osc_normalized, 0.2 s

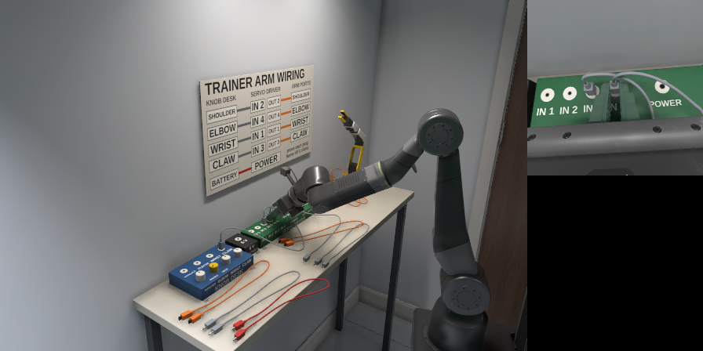R 637 -98 876, 68 -22 -70, -31 -95 0, 11. Base. Camera 247 1079 1463, 32 -89 -34, -94 -33 -1

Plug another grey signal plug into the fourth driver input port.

[0.000, 0.000, 0.000, 0.000, 0.000, 0.000, 0.53, 0.000, 0.000, 0.000]
